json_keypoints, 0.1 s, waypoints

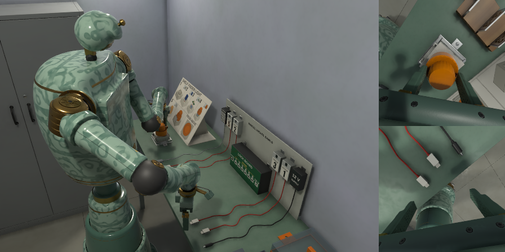R 382 -154 897, 0 0 -100, 0 -100 0, 110. L 162 526 894, 0 0 -100, 54 84 0, 60. Base. Camera 450 -973 1780, -7 86 -50, 100 9 1
{"right": {"points": [381.6, -153.6, 1017.2, 381.5, -88.6, 897.2, 381.5, -218.6, 897.2]}, "left": {"points": [161.8, 526.4, 1014.1, 183.7, 559.7, 894.0, 140.6, 492.3, 894.2]}, "base": [0.0, 0.0, 0.000]}

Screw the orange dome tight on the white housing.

{"right": {"points": [381.8, -153.7, 1017.1, 381.7, -88.7, 897.1, 381.7, -218.7, 897.1]}, "left": {"points": [162.5, 526.1, 1014.1, 179.9, 552.8, 894.2, 145.3, 500.1, 894.0]}}
